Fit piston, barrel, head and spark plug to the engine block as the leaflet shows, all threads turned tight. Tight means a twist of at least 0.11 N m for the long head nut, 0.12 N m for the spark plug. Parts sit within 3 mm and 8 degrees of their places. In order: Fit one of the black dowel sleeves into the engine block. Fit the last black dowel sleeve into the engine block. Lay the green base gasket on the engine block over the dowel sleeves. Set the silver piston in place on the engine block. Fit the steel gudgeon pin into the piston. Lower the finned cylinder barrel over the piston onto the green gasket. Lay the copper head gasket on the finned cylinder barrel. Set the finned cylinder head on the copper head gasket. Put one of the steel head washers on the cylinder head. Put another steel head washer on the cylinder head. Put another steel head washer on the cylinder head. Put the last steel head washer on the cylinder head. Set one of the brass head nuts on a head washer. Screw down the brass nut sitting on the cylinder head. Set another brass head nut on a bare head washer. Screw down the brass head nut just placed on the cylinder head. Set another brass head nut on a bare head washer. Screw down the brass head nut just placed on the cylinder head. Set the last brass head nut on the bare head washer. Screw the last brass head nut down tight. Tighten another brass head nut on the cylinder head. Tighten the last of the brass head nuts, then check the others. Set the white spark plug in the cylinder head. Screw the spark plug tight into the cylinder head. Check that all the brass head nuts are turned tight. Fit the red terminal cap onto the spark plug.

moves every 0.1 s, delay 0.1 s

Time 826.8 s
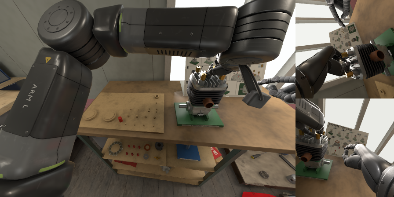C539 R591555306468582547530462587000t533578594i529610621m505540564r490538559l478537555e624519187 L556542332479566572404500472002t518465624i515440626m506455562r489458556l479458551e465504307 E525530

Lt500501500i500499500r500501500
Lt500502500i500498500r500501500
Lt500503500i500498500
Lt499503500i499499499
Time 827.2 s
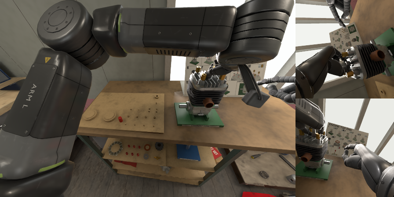C539 R591555306468582547530462587000t533578594i529610621m505540564r490538559l478537555e624519187 L556541331480567572404500472007t518468624i516436626m506455562r490458556l478458551e465504307 E525530

Lt499506500i499497499m500501502r500500501l501501501
Lt499505500m500501505r500501505l501501504
Lm500501506r500501505l501501504
Lt498502500m500500506r500501506l501501505
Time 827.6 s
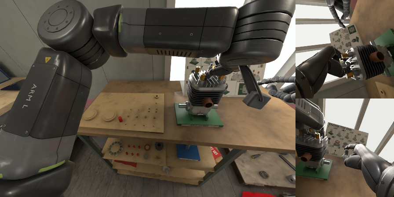C539 R591555306468582547530462587000t533578594i529610621m505540564r490538559l478537555e624519188 L556542331479566572404500473012t517471624i515433626m507456566r490459559l478459553e465504307 E525530

L497500503499501499500i500501500m500500506r500501505l501501504
Lm500500505l500501504
L497499501t498502500r500500502
L497494500499500500500t498503500
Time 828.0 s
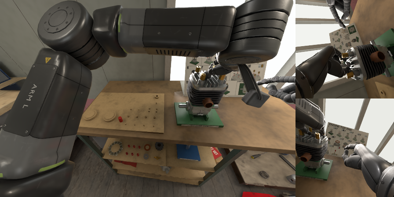C539 R591555306468582547530462587000t533578594i529610621m505540564r490538559l478537555e624519188 L556542332480567572404500473011t516471624i515434625m507456573r490460565l479460558e465504307 E525530

L497488500497499499500m500500501
L498482500493497497500
L499481500488496496500
L499478502482498495500
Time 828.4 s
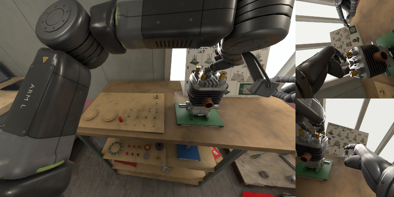C539 R591555306468582547530462587000t533578594i529610621m505540564r490538559l478537555e624519187 L556537332480572567404500471013t515473624i515434625m507456574r490460566l478461559e464503307 E525530

L499476503478501493500t500499500
L497476504477503492500e493506506
L497479503479504493500
L497484502484503495500
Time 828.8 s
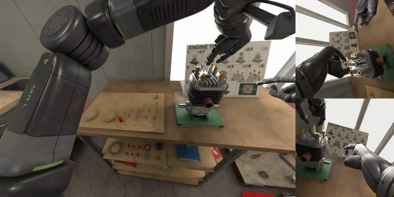C539 R591555306468582547530462587000t533578594i529610621m505540564r490538559l478537555e624519187 L556528332489591540404500473012t515473624i515434625m507456574r490460566l478461559e462506309 E525530

L498488501489502497500
L498494500494501498500
L499497499498501499500
hold
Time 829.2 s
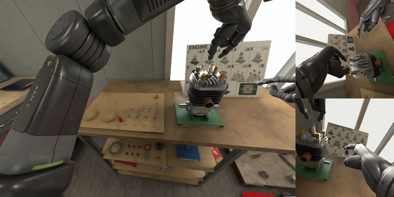C539 R591555306468582547530462587000t533578594i529610621m505540564r490538559l478537555e624519187 L556526332492595530403500475012t515473624i515434626m507456574r490460566l478461559e463507310 E525530

hold
hold
L497499499499497497500t500501500i500499500
L496500499497493494500
L494500499495489490500
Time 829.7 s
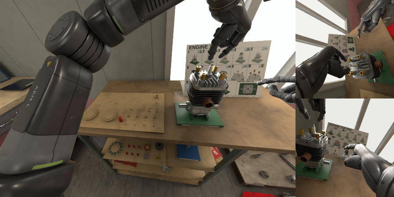C539 R591555306468582547530462587000t533578594i529610621m505540564r490538559l478537555e624519187 L555526332495596528404503471013t515473624i515433626m507456574r490460566l478461559e461507310 E525530

L494501499493486487500
L493500498493485486500
L493501498492484485500
L493501497492484485500e481501502
